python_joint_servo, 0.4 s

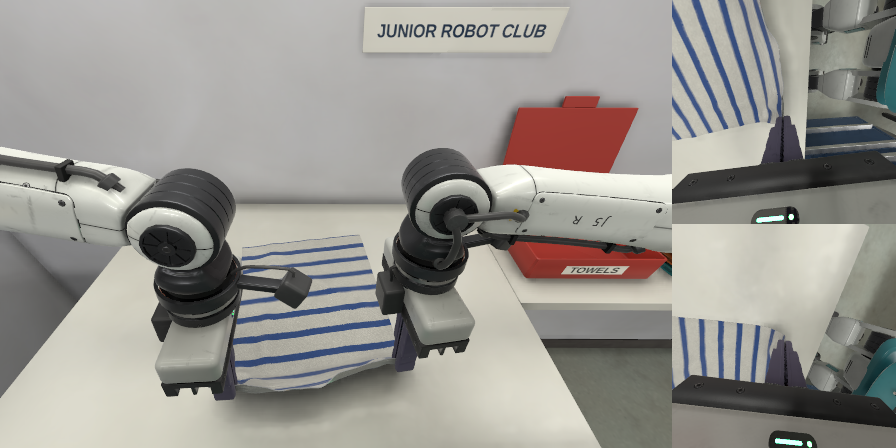R joints 88 32 -85 119 -85 95 -11, 340 -92 853, -7 -1 -100, -99 -14 7, 2. L joints 110 35 -107 128 104 -82 4, 305 140 853, -8 10 -99, -99 -11 7, 2. Torso joints 270. Base. Head 0 40. Camera 155 0 1249, 76 0 -64, 0 -100 0
right.servo_j([1.544, 0.556, -1.488, 2.076, -1.485, 1.654, -0.190])
right.gripper.move(0.002)
left.servo_j([1.921, 0.615, -1.876, 2.228, 1.823, -1.430, 0.066])
left.gripper.move(0.002)
torso.move(0.270)
base.move(0.000, 0.000, 0.000)
head.move(-0.001, 0.701)

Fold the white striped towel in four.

right.servo_j([1.601, 0.528, -1.445, 1.994, -1.447, 1.700, -0.240])
right.gripper.move(0.000)
left.servo_j([1.970, 0.670, -1.827, 2.173, 1.871, -1.479, 0.012])
left.gripper.move(0.004)
head.move(-0.002, 0.701)
